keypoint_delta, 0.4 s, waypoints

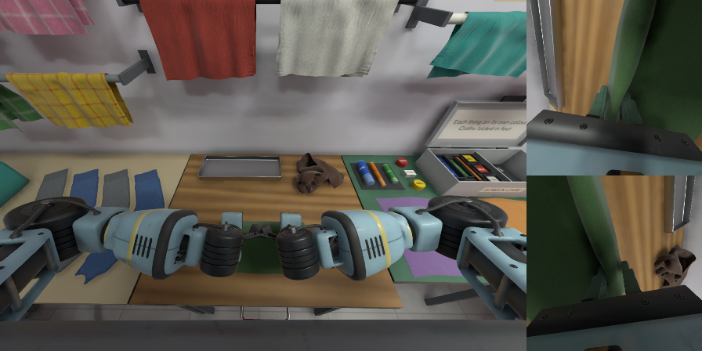R 68 505 241, 3 79 61, 3 -61 79, 26. L -77 505 242, 0 80 59, -2 59 -80, 25. Base. Head 0 48. Camera 1309, 0 74 67, 100 0 0

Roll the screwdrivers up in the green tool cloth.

R499497496502513479502491513 L500496496500512483500488517
